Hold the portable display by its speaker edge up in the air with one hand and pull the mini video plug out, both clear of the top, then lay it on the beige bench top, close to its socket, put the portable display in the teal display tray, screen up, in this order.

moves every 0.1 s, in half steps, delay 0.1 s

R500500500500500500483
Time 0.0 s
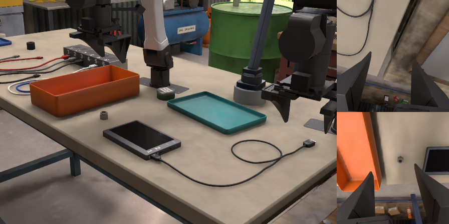C522 R466575530501600500581499442075 L569581437501600503581501442075

R496502486493506496500 L480504518495502504500
R488506465482514487500 L447508548489504510500
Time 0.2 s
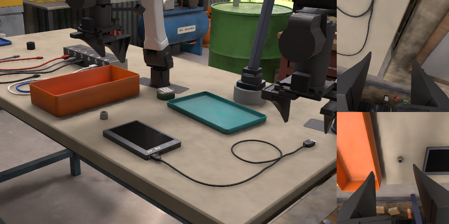C522 R466575530502600500581499442060 L568581437501600503581501442075

R483508450472522481500 L425510569483504513500
R480510444468524479500 L414506575479506516500
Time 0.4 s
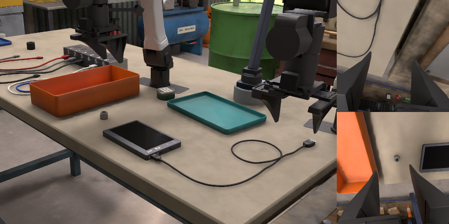C522 R465576526507600493578490438058 L562583443498600500580502440075

R482510443468524479500 L418506573479506516500
R484514444471524478500 L418510573481504517500
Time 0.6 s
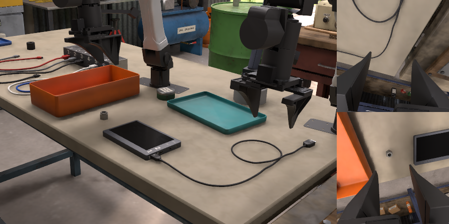C522 R464576521512598482572478434058 L554584450492599493579502438075

R485516447472524477500 L419512575482504515500
R485516450473522475500 L419512575482504515500
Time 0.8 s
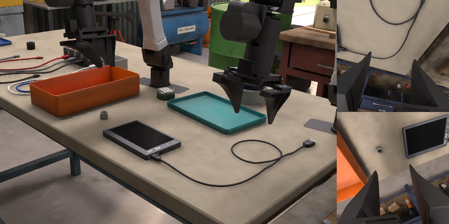C522 R462576516517594471565467431058 L546586457487598488577502437075

R484516449473520475500 L420518578483504513500
R480518447471518474500 L420524578484504511500
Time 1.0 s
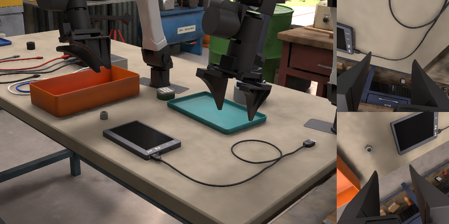C522 R461577511522589460557455431058 L537587464483597483576502435075

R480520444472516472500 L417524579484506511500
R479520441471514471500 L410524579483506513500
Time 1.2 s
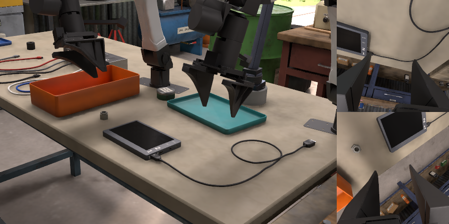C522 R459578506527583450549444433058 L530589472478595479574502433075

R479518441472512469500 L408526578483504513500
R481520442472510469500 L403522578482504515500
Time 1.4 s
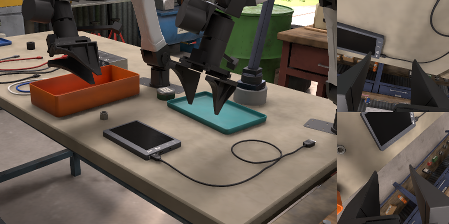C522 R457579500532574441541433438058 L521591480474593474573502431075

R480522444472508469500 L409522572484504516500
R478524446472508469500 L416524569484504516500
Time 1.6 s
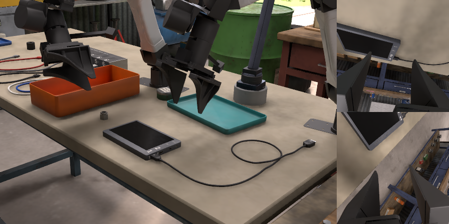C522 R456580494537565433533424444058 L513593487470590470571501430075

R477528440473504468500 L424534562487504514500
R477530436472498469500 L433546556489504510500
